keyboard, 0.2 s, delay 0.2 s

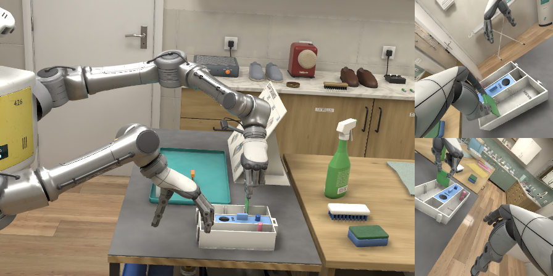R -24 626 1168, 2 100 0, 100 -2 -4, 104, tips 9 -10 133, 25 112 135, 7 113 135, -11 113 131. L 154 645 1407, 0 100 -3, -7 3 100, 11, tips 16 -32 134, 17 -70 135, 7 -48 68, -11 -47 60. Base. Camera 760, 2 33 94, 100 -6 0

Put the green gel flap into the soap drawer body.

L> d1 f6 x11
